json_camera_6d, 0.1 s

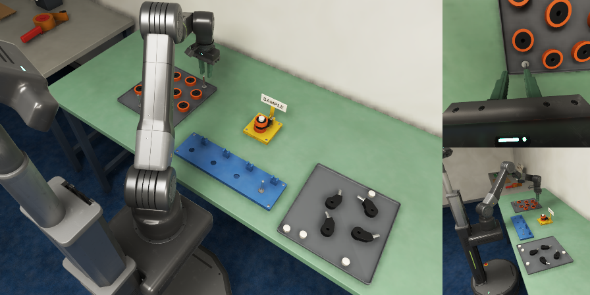R -63 -309 1377, -1 63 77, -81 -45 36, 27. Base. Camera 982, 1 -63 -78
{"arm": {"position": [-0.063, -0.309, 1.377], "rotation": [-0.580, 0.628, -0.519, -0.815, -0.453, 0.362], "gripper": 0.027}, "base": [0.000, 0.000, 0.000]}

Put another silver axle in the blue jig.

{"arm": {"position": [-0.072, -0.322, 1.396], "rotation": [-0.580, 0.631, -0.516, -0.815, -0.456, 0.358], "gripper": 0.027}, "base": [0.000, 0.000, 0.000]}
